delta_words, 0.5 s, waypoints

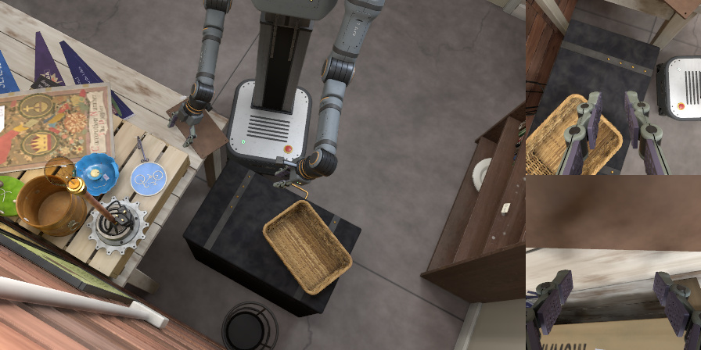R -218 1564 700, -43 84 -34, 61 0 -79, 88. L 145 1409 480, -46 88 7, 15 0 99, 26. Camera 2359, 6 94 33, 100 -6 0

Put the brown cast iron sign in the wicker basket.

R right 6 down 21 away 5 tipaway 0 L right 0
